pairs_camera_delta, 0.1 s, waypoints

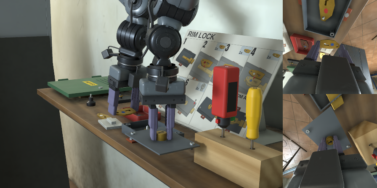R 45 88 915, -1 97 23, 99 -2 13, 25. L -49 38 1136, -13 92 37, -80 12 -59, 64. Base. Camera 367, 1 -97 -23

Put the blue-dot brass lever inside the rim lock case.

R: position x=+0 y=-2 z=+0 rotation rx=-0.1 ry=-0.1 rz=+0.1 grip=-25 | L: position x=+21 y=-1 z=-25 rotation rx=-2.8 ry=+23.5 rz=+4.5 grip=-10 | base forward=+0 left=+0 turn_left=+0.0
